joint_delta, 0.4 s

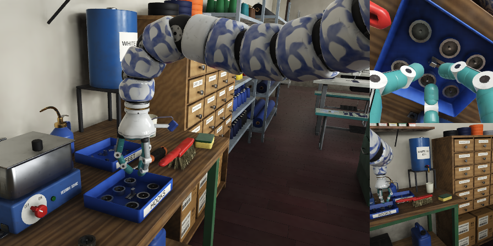R joints -55 8 25 18 46 -34 -93, 662 78 80, 0 0 -100, -71 70 0, 21, tips 0 -19 147, 16 9 147, -16 9 147. Torso joints 819. Camera -31 243 412, 88 -38 -28, -38 -92 4

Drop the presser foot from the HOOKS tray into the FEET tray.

R471506490476464519457500t500500500i500500500m500500500
